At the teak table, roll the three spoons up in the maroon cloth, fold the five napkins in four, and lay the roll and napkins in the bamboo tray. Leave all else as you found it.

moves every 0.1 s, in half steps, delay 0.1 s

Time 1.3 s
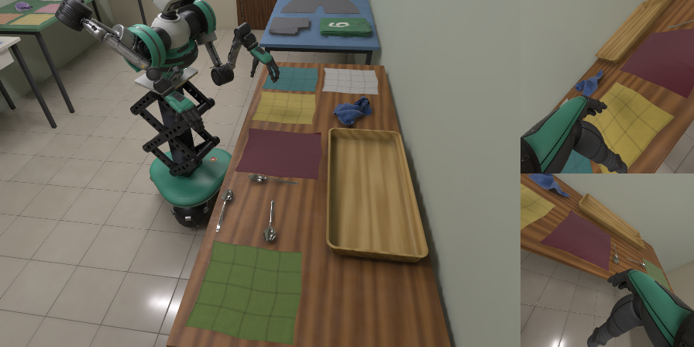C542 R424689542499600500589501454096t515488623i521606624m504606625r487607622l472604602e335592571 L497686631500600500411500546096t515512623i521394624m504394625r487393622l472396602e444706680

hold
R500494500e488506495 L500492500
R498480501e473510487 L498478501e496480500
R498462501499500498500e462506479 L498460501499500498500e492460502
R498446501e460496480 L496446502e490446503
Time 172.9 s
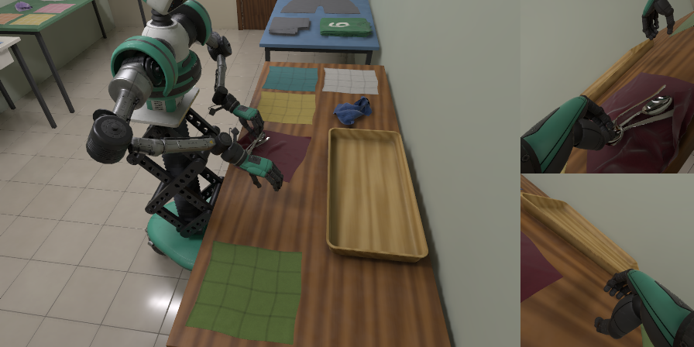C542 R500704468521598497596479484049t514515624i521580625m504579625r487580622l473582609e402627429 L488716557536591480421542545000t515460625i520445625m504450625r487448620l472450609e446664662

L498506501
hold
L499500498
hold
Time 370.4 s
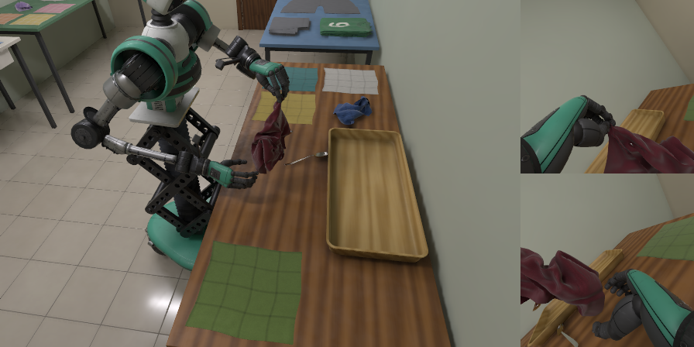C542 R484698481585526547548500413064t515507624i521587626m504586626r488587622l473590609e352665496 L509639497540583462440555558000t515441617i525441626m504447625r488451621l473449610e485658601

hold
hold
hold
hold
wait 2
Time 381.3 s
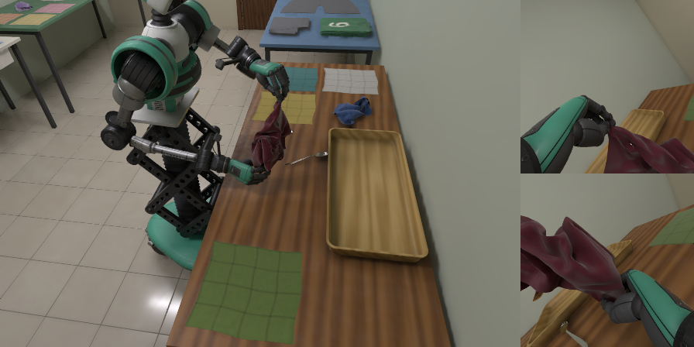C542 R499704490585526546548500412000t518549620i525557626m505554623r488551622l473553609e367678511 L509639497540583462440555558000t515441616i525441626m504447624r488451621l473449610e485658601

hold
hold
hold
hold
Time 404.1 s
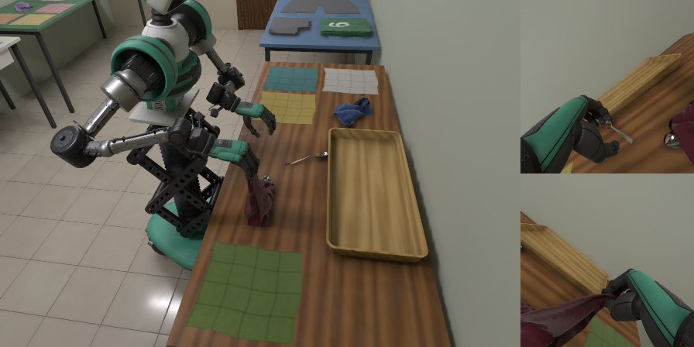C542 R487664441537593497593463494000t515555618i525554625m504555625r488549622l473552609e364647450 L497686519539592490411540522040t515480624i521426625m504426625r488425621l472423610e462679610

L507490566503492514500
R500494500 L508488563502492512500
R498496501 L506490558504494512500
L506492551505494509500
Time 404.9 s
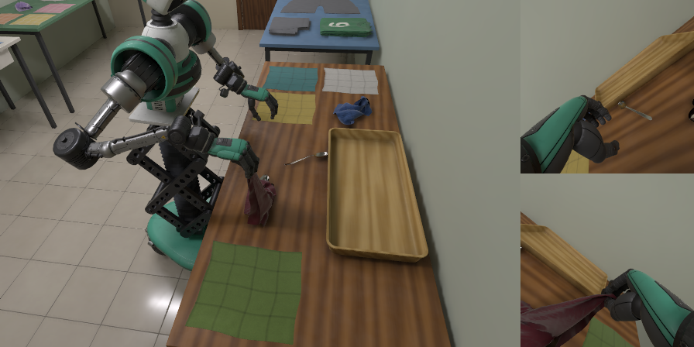C542 R487663441537593497593463494000t515555618i525554625m504555625r488549622l473552609e365649450 L499683540526596495405526516040t515480624i521426625m504426625r488425621l472423610e461679624

hold
hold
R500498500
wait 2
R501494502 L499500498
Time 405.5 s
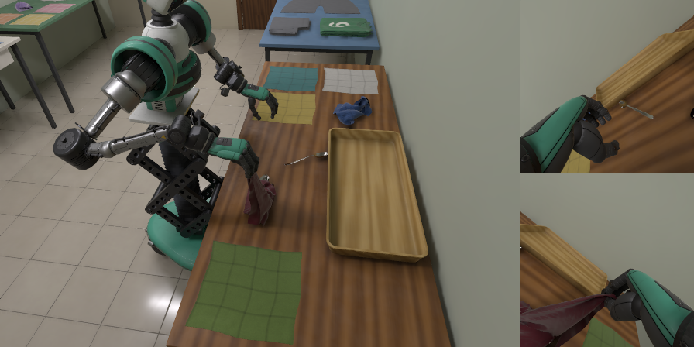C542 R487662441537593497593463494000t515555618i525554625m504555625r488549622l473552609e365649450 L499683541526597496405526515040t515480624i521426625m504426625r488425621l472423610e461679625

R502488504500500496500 L500500496500502500500
R505480504501500493500 L499500494500504500500
R505474506500500491500 L499500494500506500500
R508468507499500489500 L498500492500508500500
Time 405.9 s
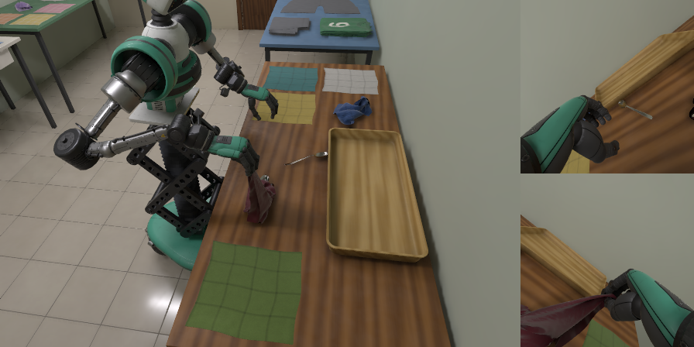C542 R487660441540592497592460494000t515555618i525554625m504555625r488549622l473552609e365649450 L499683540526597496405526516040t515480624i521426625m504426625r488425621l472423610e461679624

R509464509498500488500 L499500489500510500500
R511460508499500485500 L498498488500510500500
R512456510498500483500e503504501 L498498488500510500500
R512454510498500483500 L497500486500510500500
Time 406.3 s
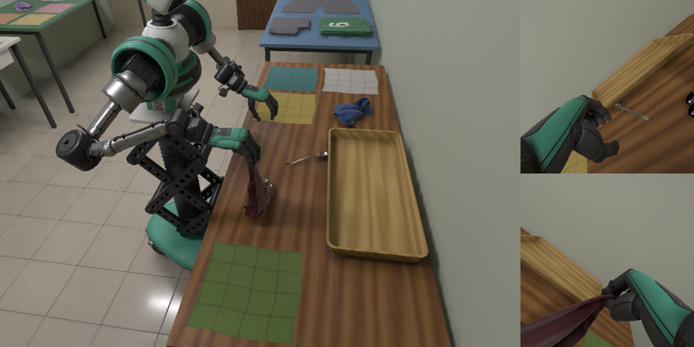C542 R489653443547588497588453494000t515555618i525554625m504555625r488549622l473552609e366651450 L499683538525597495406526522040t515480624i521426625m504426625r488425621l472423610e462679625

R513452511498500483500 L498500488500512500500
R513452511500500482500 L496500488498512501500
R513452511500500482500 L498498488498510501500
R512456510499500485500 L497500486500510500500
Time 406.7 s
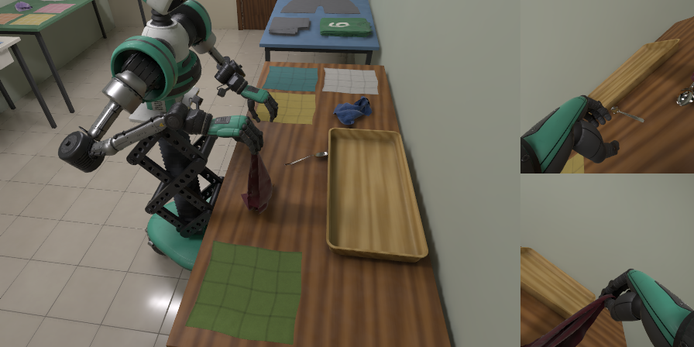C542 R492644445557582496582443494000t515555618i525554625m504555625r488549622l473552609e367652450 L498683536525597493408526530040t515480624i521426625m504426625r488425621l472423610e462678625

R512458510499500485500 L497500486500510500500
R511462508499500485500 L499500489500510500500
R509466509500500487500 L500498491500508500500
R506472508499500489500 L498498492500506500500
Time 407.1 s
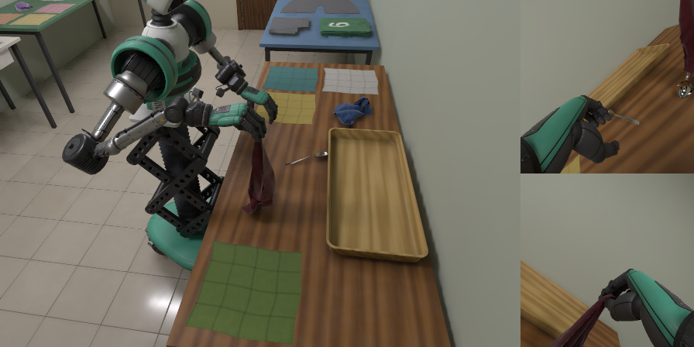C542 R495635447566575495575434495000t515555618i525554625m504555625r488549622l473552609e370654449 L498683533524597491410526536040t515480624i521426625m504426625r488425621l472423610e463678625

R505476506500500491500 L499498494500504500500
R504484503499500494500 L498500496500504500500
R503490501 L499500498
hold
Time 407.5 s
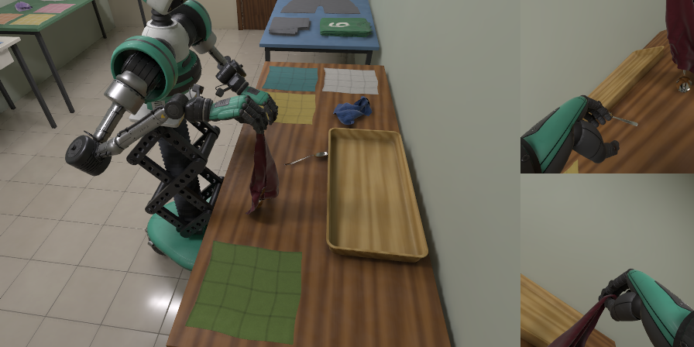C542 R496630448570571495571430495000t515555618i525554625m504555625r488549622l473552609e371654449 L498683531524597490411526539040t515480624i521426625m504426625r488425621l472423610e464677624

hold
hold
hold
hold
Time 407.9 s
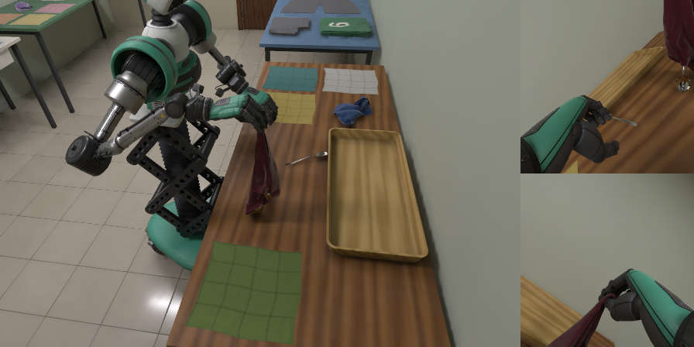C542 R497630448570571495571429495000t515555618i525554625m504555625r488549622l473552609e372654449 L497683531524597490412525539040t515480624i521426625m504426625r488425621l472423610e463678624

hold
hold
hold
hold
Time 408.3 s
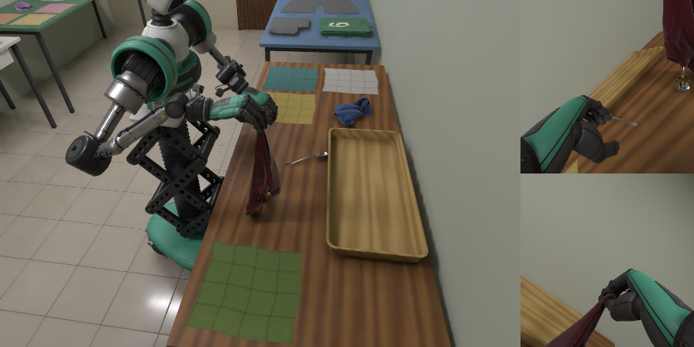C542 R497630448570571495571429495000t515555618i525554625m504555625r488549622l473552609e372654449 L497683531524597490412525539040t515480624i521426625m504426625r488425621l472423610e463678624

hold
hold
hold
hold
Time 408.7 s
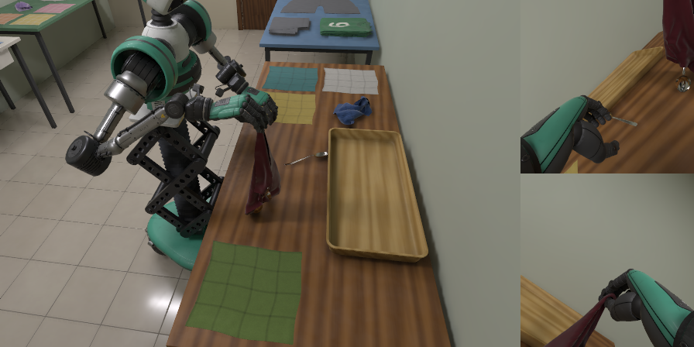C542 R497630448570571495571429495000t515555618i525554625m504555625r488549622l473552609e372654449 L497683531524597490412525539040t515480624i521426625m504426625r488425621l472423610e463678624

hold
hold
R502500504 B500499500
R505500509 B499497500
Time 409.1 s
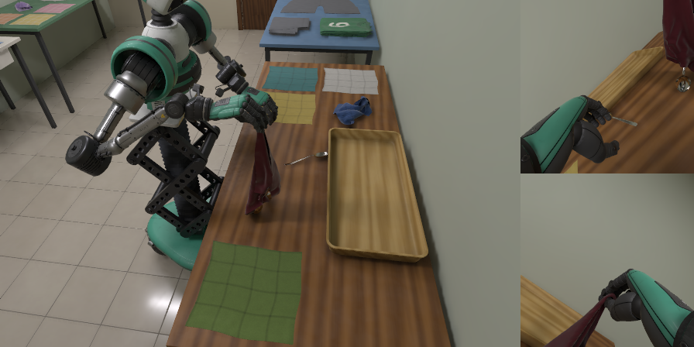C542 R497630448570571495571429495000t515555618i525554625m504555625r488549622l473552609e372654449 L497683531524597490412525539040t515480624i521426625m504426625r488425621l472423610e463678624

R507498514e505494493 B497493500
R509498518e507494492 B496490500
R509500518e511496490 B495489500
R508500516e511498492 B496490500
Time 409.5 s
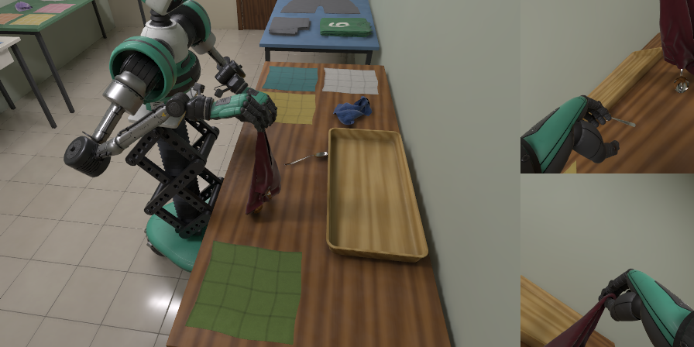C542 R497630448570571495571430495000t515555618i525554625m504555625r488549622l473552609e371654446 L496683530523597490412525539040t515480624i521426625m504426625r488425621l472423610e462677622

R507500514 L500500500 B497492500
R506496511
hold
R502498504
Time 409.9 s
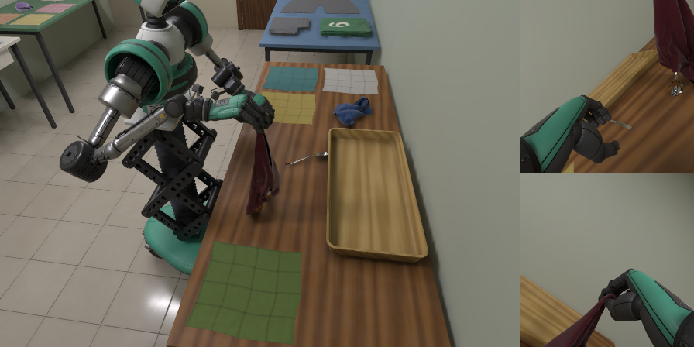C542 R496630447570571495571429495000t515555618i525554625m504555625r488549622l473552609e371653441 L494683526524597490412526539040t515480624i521426625m504426625r488425621l472423610e460678619

hold
hold
hold
hold
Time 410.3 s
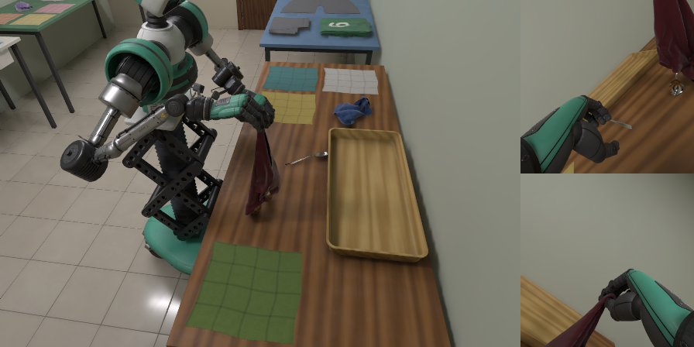C542 R497630448570571495571429495000t515555618i525554625m504555625r488549622l473552609e371653441 L494683526524597490412526539040t515480624i521426625m504426625r488425621l472423610e461678619

hold
hold
hold
hold
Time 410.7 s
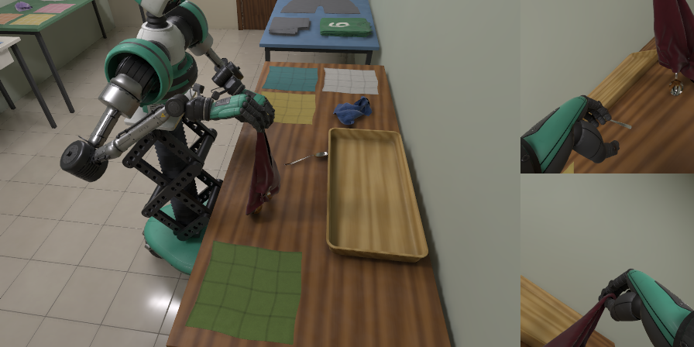C542 R497630448570571495571429495000t515555618i525554625m504555625r488549622l473552609e371653441 L494683526524597490412525539040t515480624i521426625m504426625r488425621l472423610e460678619

hold
hold
hold
hold
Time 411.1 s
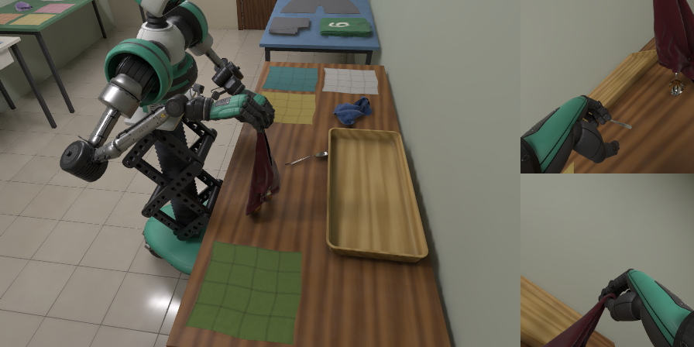C542 R497630448570571495571429495000t515555618i525554625m504555625r488549622l473552609e371653441 L494683526524597490412525539040t515480624i521426625m504426625r488425621l472423610e460678619

hold
hold
hold
hold
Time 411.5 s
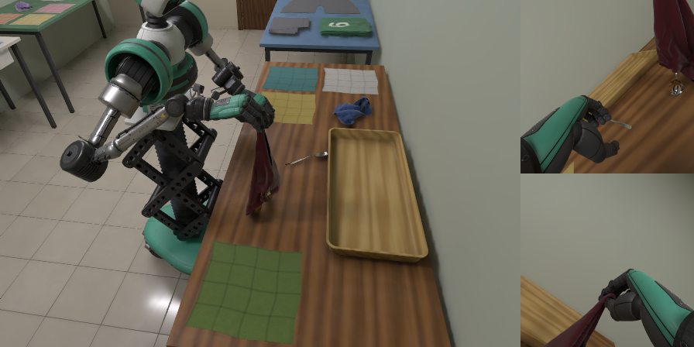C542 R497630448570571495571429495000t515555618i525554625m504555625r488549622l473552609e371653441 L494683526524597490412525539040t515480624i521426625m504426625r488425621l472423610e460678619

hold
hold
R501498502
R505498504 B498498500
R508500507 B497496500
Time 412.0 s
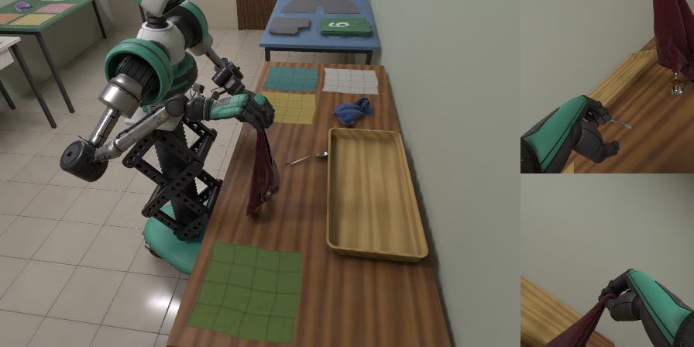C542 R497630448570571495571429495000t515555618i525554625m504555625r488549622l473552609e372653441 L494683526524597490412525539040t515480624i521426625m504426625r488425621l472423610e460678619

R508500507 B495495500
R510500506 B494494500
R515498512 B493493500
R517498516 B492492501
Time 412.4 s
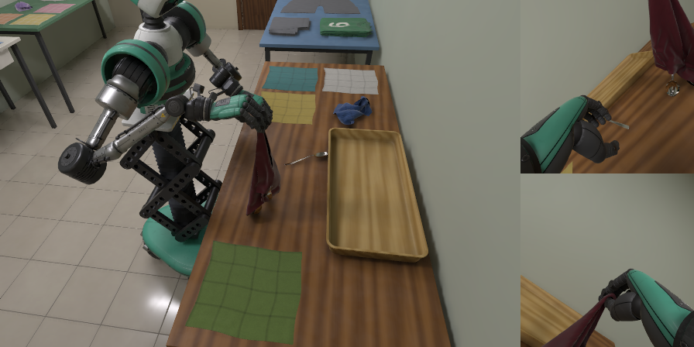C542 R497630448570571495571430495000t515555618i525554625m504555625r488549622l473552609e371653438 L492683524523597490412525539040t515480624i521426625m504426625r488425621l472423610e458678618

R522500516 B491491501
R524500517 B490489501
R523498517 B490488500
R525498518 B489488500
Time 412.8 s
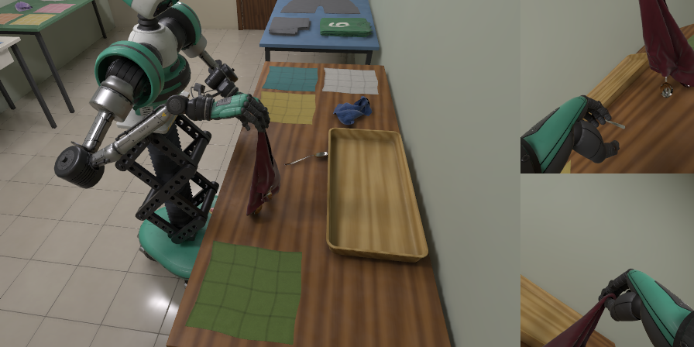C542 R497630448570571495571430495000t515555618i525554625m504555625r488549622l473552609e372651432 L488683522524597490412526539040t515480624i521426625m504426625r488425621l472423610e454678615

R526498520 B488488500
R527498522 B487488500
R525498523 B487487500
R526498520e529470478 B488487501
